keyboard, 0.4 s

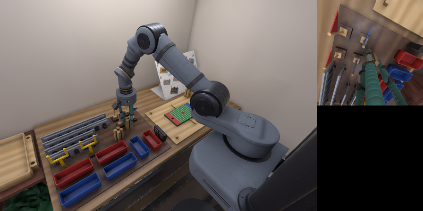R -131 644 649, 1 100 -1, 97 -1 24, 43. Base. Camera 719, 4 63 78, 100 -6 0

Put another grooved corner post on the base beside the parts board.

> r13 x6
